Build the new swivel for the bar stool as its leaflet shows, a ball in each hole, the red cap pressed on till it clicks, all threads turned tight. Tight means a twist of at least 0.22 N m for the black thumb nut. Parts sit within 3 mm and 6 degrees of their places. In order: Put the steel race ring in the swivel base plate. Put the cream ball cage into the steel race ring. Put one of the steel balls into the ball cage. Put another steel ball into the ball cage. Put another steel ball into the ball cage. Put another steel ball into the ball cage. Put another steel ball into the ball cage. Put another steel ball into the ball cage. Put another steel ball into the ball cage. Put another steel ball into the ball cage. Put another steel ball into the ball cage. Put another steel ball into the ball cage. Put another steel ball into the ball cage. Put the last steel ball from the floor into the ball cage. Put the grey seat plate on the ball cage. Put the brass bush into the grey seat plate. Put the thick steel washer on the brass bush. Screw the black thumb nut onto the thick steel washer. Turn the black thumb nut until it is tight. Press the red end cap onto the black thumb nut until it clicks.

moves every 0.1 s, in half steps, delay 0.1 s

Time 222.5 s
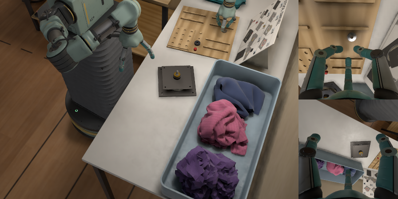C556 R471748469500600500556500583142t500418647i571541647m429541647e411710438 L596817581499600500598501518031t500524647i520488646m479489646e534749613

L509534513
L499518503
hold
hold
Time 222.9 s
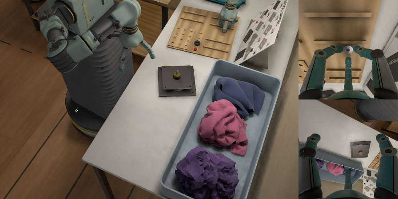C556 R471748469500600500555500583142t500418647i571541647m429541647e411710438 L599823584500600500598500517032t500524647i520488646m479489646e534752610

L494496502500500500500
L494496502
hold
hold
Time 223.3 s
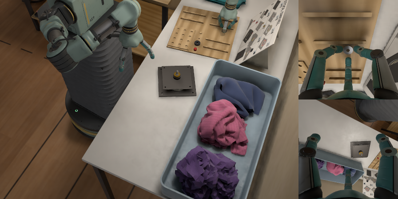C556 R471748469500600500555500583142t500418647i571541647m429541647e411710438 L599824584500600500598500517032t500524647i520488646m479489646e534753610

hold
L494496499
L492494498
hold
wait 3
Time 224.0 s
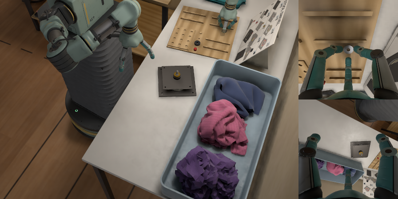C556 R471748469500600500555500583142t500418647i571541647m429541647e411710438 L598823583500600500598500517032t500524647i520488646m479489646e534752611

L494502499
L493506497
L492510498
L493510500
L494510502
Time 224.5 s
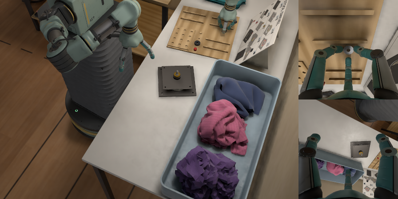C556 R471748469500600500555500583142t500418647i571541647m429541647e411710438 L598825583500600500598500517032t500524647i520488646m479489646e534753611

L496510501
L494508499
L494506499
L496496501
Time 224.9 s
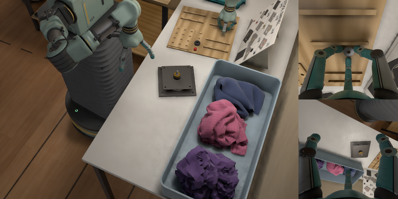C556 R471748469500600500555500583142t500418647i571541647m429541647e411710438 L598827583500600500598500517031t500524647i520488646m479489646e533754610

Lm500499500
L496496501
hold
hold
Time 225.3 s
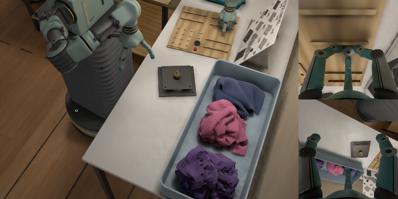C556 R471748469500600500555500583142t500418647i571541647m429541647e411710438 L598827583500600500598500517031t500524647i520488646m479488646e533754610

hold
Lt500496500i498502500m503502500
Lt500495500i497502500m504503500
Lt500495500
Lt500495500i497502500m504503500
L493496500t500495500i497502500m504502500
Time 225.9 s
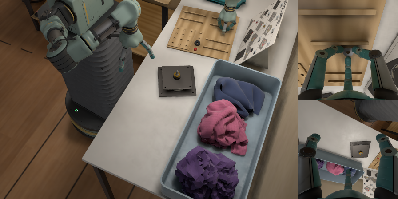C556 R471748469500600500555500583142t500418647i571541647m429541647e411710438 L598827583500600500598500517024t500520647i518490646m483490647e533754610

Lt500500499i496502501m499500500
Lt500496498i496502499m504503498
Lt500494497i494504497m507505496
Lm508505496
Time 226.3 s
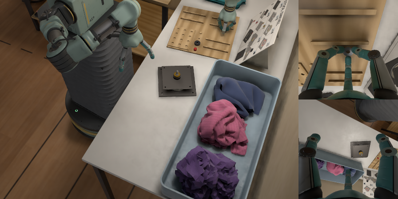C556 R471748469500600500555500583142t500418647i571541647m429541647e411710438 L598827583500600500598500517021t500518646i516491647m484491646e533754610

L496494501t500495498i495503497
L496492501t500496499i495503498m506503498
L496482501t500495498i494503497m507504497
L496474501i493504496m508504496
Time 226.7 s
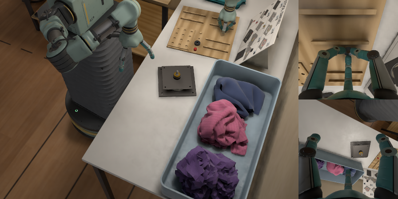C556 R471748469500600500556500583142t500418647i571541647m429541647e411710438 L598826583500600500598500517015t500514645i515492646m486492645e533754611

L496472501t500494497i492504495m509505495
L494476502t500493497i491505495m510506495
L496482501t500492496i489505494m511506494
Lt500491496i488506494m512507493
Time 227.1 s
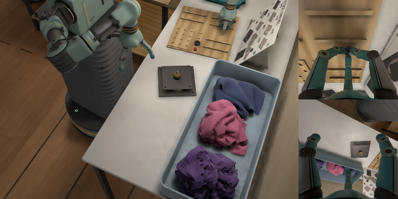C556 R471748469500600500555500583142t500418647i571541647m429541647e411710438 L598822583500600500598500517015t500514646i515492645m487492646e534751612

L496494501t500490495i487507493m513507492
Lt500489495m514508492
Lt500489494i485508492m515509491
Lt500488494i484508491m516509490
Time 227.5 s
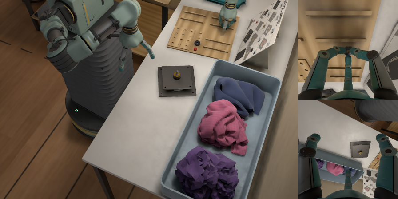C556 R471748469500600500555500583142t500418647i571541647m429541647e411710438 L598822583500600500598500517014t500514646i514492645m487492646e534751612

hold
L493496497
L484492487
L471488471
L449480447500498500500
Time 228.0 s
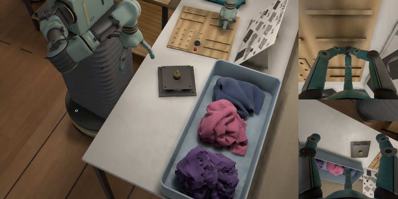C556 R471748469500600500555500583142t500418647i571541647m429541647e411710438 L597821582500600500598500517014t500514646i514492645m487492646e534751613

L429474425500496500500
L416468409500494500500
L409464402500492500500
L408464398498492501500
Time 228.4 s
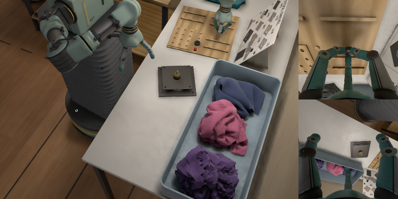C556 R471748469500600500555500583142t500418647i571541647m429541647e411710438 L585817569500600500598500520014t500514646i514492645m487492646e534747616

L408466398498492501500
L410466399498494501500
L411466401500494500500
L410466399500492500500
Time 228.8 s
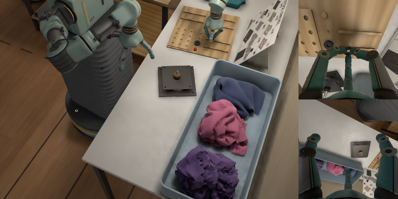C556 R471748469500600500555500583142t500418647i571541647m429541647e411710438 L570812551500600500597500524014t500514646i514492645m487492646e534745611

L410466399500492500500
L410466399501492502500
L410466399499494503500
L409466402498494501500
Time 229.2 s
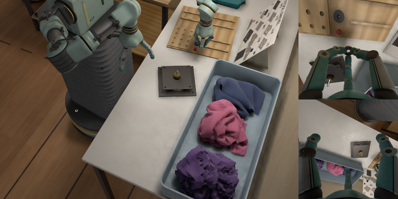C556 R471748469500600500555500583142t500418647i571541647m429541647e411710438 L554806533500600500596500529014t500514646i514492646m487492646e534742599

L411466401498494501500
L411468401500492500500
L410470399500492500500
L412476403500492500500
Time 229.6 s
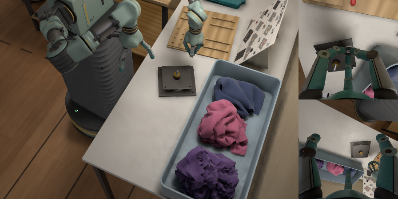C556 R471748469500600500555500583142t500418647i571541647m429541647e411710438 L539801515500600500594500533014t500514646i514492646m487492646e531740583

L415482408500494500500
L430500422
L446516442498496501500
L469528468
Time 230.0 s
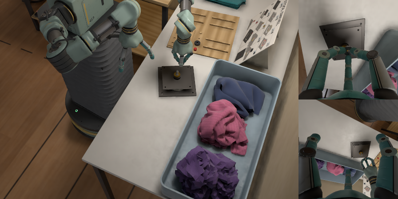C556 R471748469500600500555500583142t500418647i571541647m429541647e411710438 L525799499500600501593500536014t500514646i514492646m487492646e525740569

L485526489
L496516501
hold
hold
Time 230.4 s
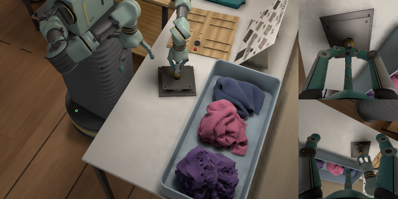C556 R471748469500600500555500583142t500418647i571541647m429541647e411710438 L522804496499600500593501537014t500514646i514492646m487492646e524743567

L499498503
hold
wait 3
L502498506
hold
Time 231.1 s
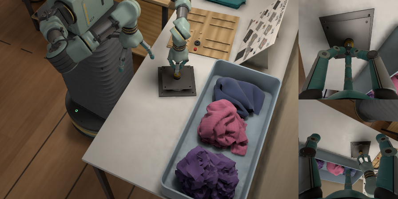C556 R471748469500600500555500583142t500418647i571541647m429541647e411710438 L522804496499600500593501537014t500514646i514492646m487492646e524743567

L503498505
hold
L499498503
hold
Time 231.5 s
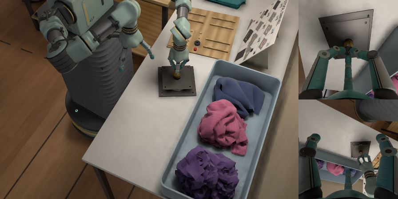C556 R471748469500600500555500583142t500418647i571541647m429541647e411710438 L523804497499600500593501537014t500514646i514492646m487492646e525743567

hold
L498498501
L497498499
L497502499
L497504499
L497508502
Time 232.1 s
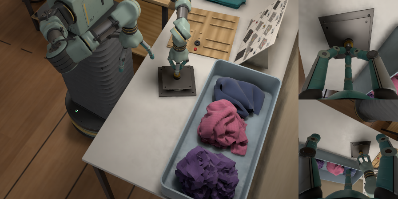C556 R471748469500600500555500583142t500418647i571541647m429541647e411710438 L523805496499600500593501537014t500514646i514492646m487492646e524744567

L498508504
L498510504
L499510503
L499510503
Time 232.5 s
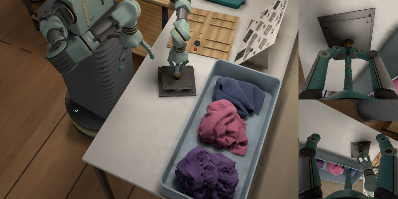C556 R471748469500600500555500583142t500418647i571541647m429541647e411710438 L523807496499600500593501537014t500514646i514492646m487493646e524745567

L499510503
L499510503
L499510503
L499510503
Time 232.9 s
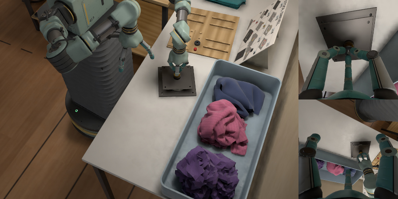C556 R471748469500600500555500583142t500418647i571541647m429541647e411710438 L523809496499600500593501537014t500514646i514492646m487492646e524747567

L499510503
L499510503
L498510504
L497508502
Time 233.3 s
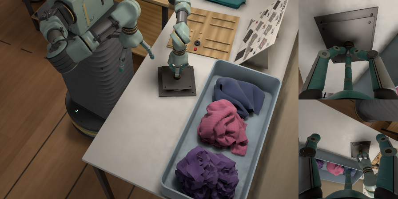C556 R471748469500600500555500583142t500418647i571541647m429541647e411710438 L523811496499600500593501537014t500514646i514492646m487492646e524748567

hold
hold
L499498503
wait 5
L499496503i485508491
L499492503t500496497i492504495m508504495
L499480503t500509500i504497500m495497500
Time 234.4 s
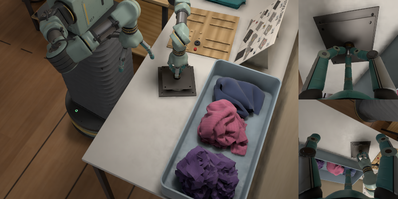C556 R471748469500600500555500583142t500418647i571541647m429541647e411710438 L523812496499600500593501537015t500514646i514492646m487492646e524748567

L499462506t500515501i511493501m488493501
L505440514501504497500t500517502i513492502m486491502
L513426530501508497500t500510501i510494501m490494501
L529432560500516500500
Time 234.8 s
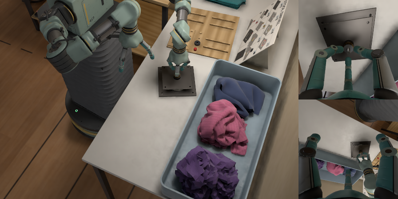C556 R471748469500600500555500583142t500418647i571541647m429541647e411710438 L523805497500600500593500536040t500529647i524486647m476486647e525742569

L544448589501524502500i501499500
L556468610500528500500
L560480616500530500500
L561492618500530500500
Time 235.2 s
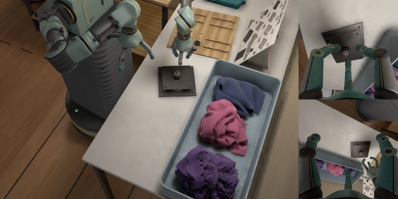C556 R471748469500600500555500583142t500418647i571541647m429541647e411710438 L531797512500600500597500523045t500530646i526485647m474485646e531737585

L560500616501530502500
L557518616501530502500
L557538611500530500500
L554552608500530500500
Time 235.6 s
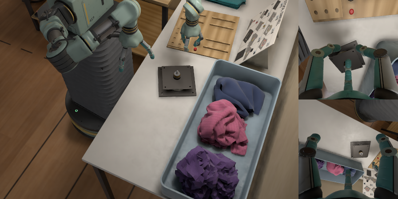C556 R471748469500600500555500583142t500418647i571541647m429541647e411710438 L542798532500600500600500504045t500530646i526485647m474485646e534737605

L553560606502530499500
L551564603502530499500
L548568595500528500500
L539570578500524500500
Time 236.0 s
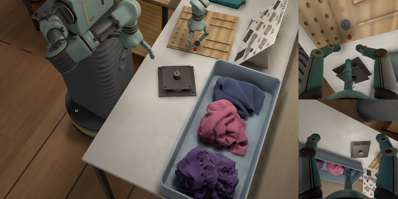C556 R471748469500600500555500583142t500418647i571541647m429541647e411710438 L551809551500600500599500486045t500530646i526485647m474485646e533742620

L527568554500518500500
L513556530
L505538514
L499520503
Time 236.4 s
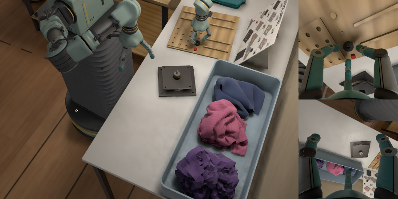C556 R471748469500600500556500583142t500418647i571541647m429541647e411710438 L556821560499600500597501476045t500530646i526485647m474485646e532748625

hold
hold
hold
hold
hold
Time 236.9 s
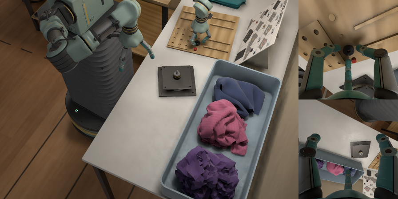C556 R471748469500600500555500583142t500418647i571541647m429541647e411710438 L557823560500600500597500476045t500530646i526485647m474485646e532748625

L496496498
hold
L496496498
hold
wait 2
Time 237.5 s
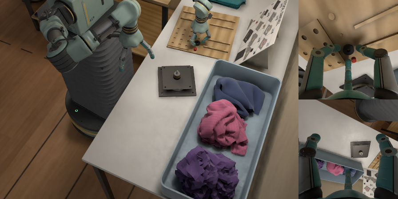C556 R471748469500600500555500583142t500418647i571541647m429541647e411710438 L556823560500600500597500476045t500530646i526485647m474485646e533748624

L497506499
L497516499500502500500
L497522499
L498518501
L498510501
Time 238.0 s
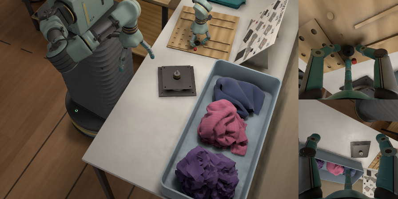C556 R471748469500600500555500583142t500418647i571541647m429541647e411710438 L556826559500600500597500475045t500530646i526485647m474485646e532750624

hold
hold
hold
Lt500495500i496503500m504502500
hold
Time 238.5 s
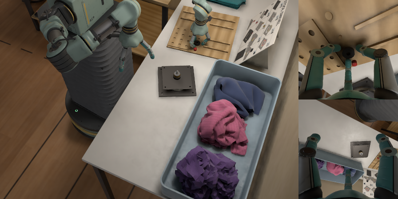C556 R471748469500600500555500583142t500418647i571541647m429541647e411710438 L556827559500600500597500475045t500530646i526485647m474485646e532750624

Lt500495500i496503500
Lt500495500i496502500m504502500
Lt500495500i496502500m504502500
Lt500495500i496502500
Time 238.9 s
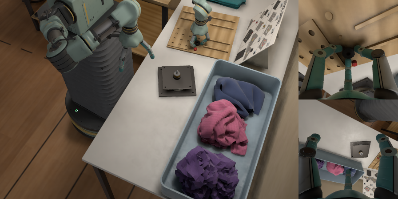C556 R471748469500600500555500583142t500418647i571541647m429541647e411710438 L556827559500600500597500475035t500525646i522487647m478487646e532750624

Lt500500501i496502500m504502500
Lt500501500i499500500m501501500
Lt500495498i493504497m505504498
Lt500489495i487507494m511507494
Lt500485493i483510491m516509491
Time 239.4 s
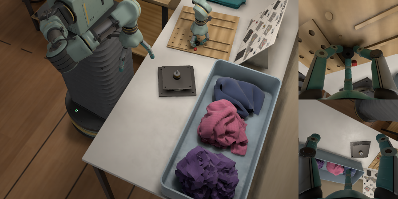C556 R471748469500600500555500583142t500418647i571541647m429541647e411710438 L556827559500600500597500475029t500522647i520489647m480489646e532750624

Lt500486494
L497488499
L496470498
L492452488499492498500
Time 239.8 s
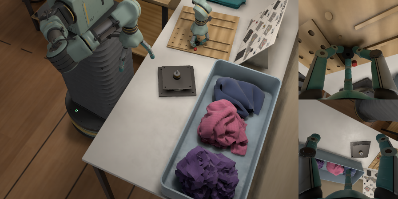C556 R471748469500600500555500583142t500418647i571541647m429541647e411710438 L556826559500600500597500475026t500521646i519490646m481489646e533750624

L484442472500482500500
L475442456500470500500
L467450445500462500500
L464458437500458500500
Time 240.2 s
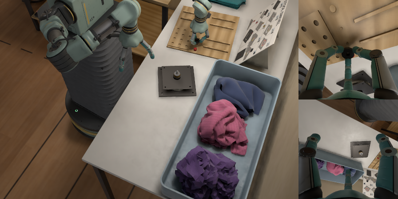C556 R471748469500600500555500583142t500418647i571541647m429541647e411710438 L554817554500600500599500487026t500521646i519490646m481489646e533746620

L462466434500458500500
L461470432500458500500
L461472432500458500500t500488495i484507492
L461474432500458500500
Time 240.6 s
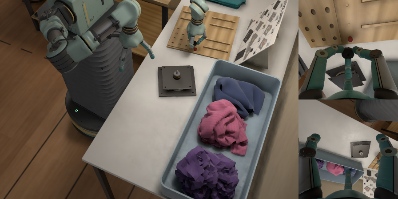C556 R471748469500600500556500583142t500418647i571541647m429541647e411710438 L547812543500600500599500513026t500520646i519490646m481489646e534745610

L463474431500458500500
L461474432500458500500
L461474432500458500500
L462474434500458500500
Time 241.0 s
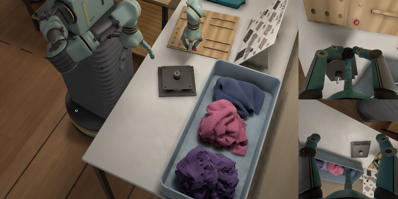C556 R471748469500600500555500583142t500418647i571541647m429541647e411710438 L541807530500600500593500538026t500520646i519489646m481489646e534744599

L462474434500458500500
L462474434500458500500
L461474432500458500500
L461474432499458498500
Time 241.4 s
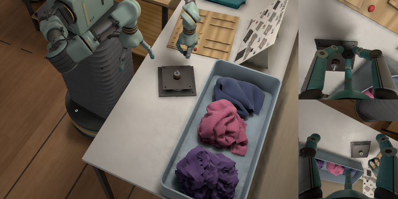C556 R471748469500600500555500583142t500418647i571541647m429541647e411710438 L534803518500600500580500560026t500520646i519489646m481489646e532743587

L461474432499458498500
L461476432497458499500
L461482432498458501500
L464496437500462500500
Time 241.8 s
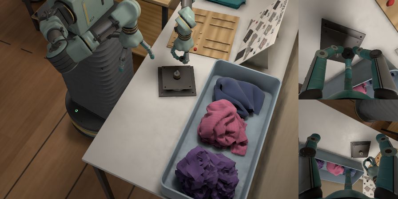C556 R471748469500600500555500583142t500418647i571541647m429541647e411710438 L529800507500600500564500577026t500520646i518489646m481489646e529743578

L468514447500472500500
L477526463500482500500
L488530482
L495522496
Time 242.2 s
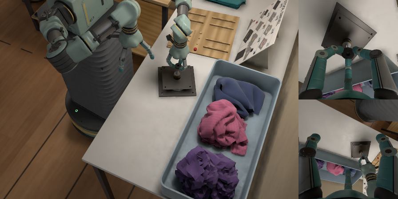C556 R471748469500600500555500583142t500418647i571541647m429541647e411710438 L523801497500600500548500588026t500520646i518489646m481489646e525745568

hold
hold
L499498503
hold
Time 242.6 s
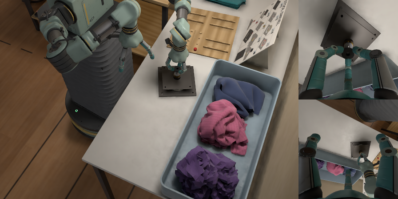C556 R471748469500600500555500583142t500418647i571541647m429541647e411710438 L523805496500600500547500588026t500520646i518489646m481489646e524747567

hold
hold
hold
L501498504
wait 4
L499498506
hold
